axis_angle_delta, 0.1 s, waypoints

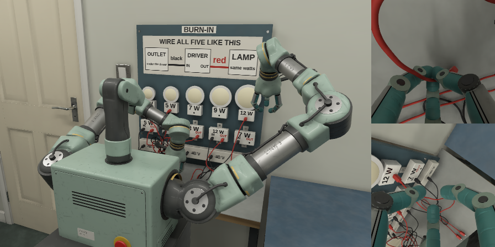R 503 -328 373, 56 1 -83, -83 -2 -56, 23, tips 0 -19 147, 17 10 146, -17 10 147. L 460 27 58, 27 21 -94, 86 38 33, 0, tips 0 5 147, 5 -4 149, -5 -4 148. Base. Camera -505 -367 583, 91 32 -28, 34 -94 2

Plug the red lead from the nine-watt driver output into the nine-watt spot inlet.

right position: 0.0 0.0 0.0; rotation: -0.20 -0.98 -0.09 0.3; gripper: 2.3; thumb: 0.0 0.1 -0.1; index: 0.0 0.0 0.0; middle: 0.1 -0.1 -0.1
left position: -1.8 0.9 0.1; rotation: 0.15 0.30 -0.94 29.2; gripper: 4.0; thumb: 0.0 -2.6 -1.8; index: -3.3 2.0 -3.0; middle: 3.2 1.8 -2.8
base: 0.0 0.0 0.0
